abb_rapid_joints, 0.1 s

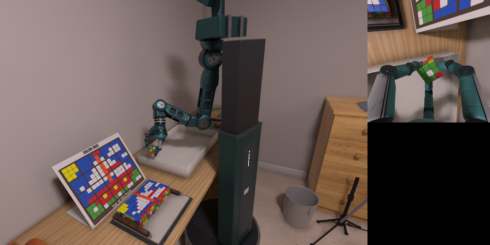R joints -60 3 121 34 -113 87, 224 317 928, 27 19 -94, 93 -30 21, 44, tips 0 -30 152, 26 15 152, -27 16 152. Torso joints 747. Base. Camera -584 768 1443, 71 -60 -38, -66 -75 -7
MoveAbsJ [-59.6,3.2,120.9,33.7,-113.4,87.3], vmax, fine, tool0;
g_MoveTo 44.2;
Set_thumb [0.0,-30.3,151.6];
Set_index [25.5,14.7,151.7];
Set_middle [-27.2,15.7,151.7];
Set_torso [746.8];
Set_base [0.0,0.0,0.0];

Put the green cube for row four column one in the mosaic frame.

MoveAbsJ [-71.4,7.9,115.8,32.3,-112.6,107.8], vmax, fine, tool0;
g_MoveTo 29.3;
Set_thumb [0.0,-18.4,148.0];
Set_index [11.5,6.9,145.7];
Set_middle [-12.3,4.7,145.6];
